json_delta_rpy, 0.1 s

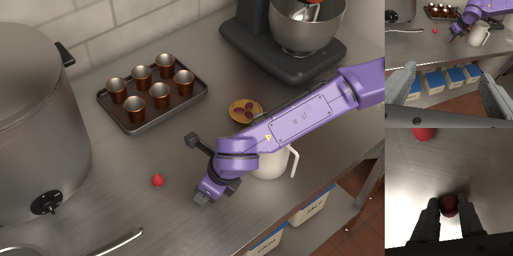R 596 -377 19, 32 -13 -94, -38 -93 0, 29. L 501 71 245, 23 -90 -38, -96 -28 8, 94. Camera 531 111 825, 11 -64 -76, -99 -14 -3

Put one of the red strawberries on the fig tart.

{"right": {"position": {"x": -2.3, "y": -3.5, "z": 14.8}, "grip": 0.30}}
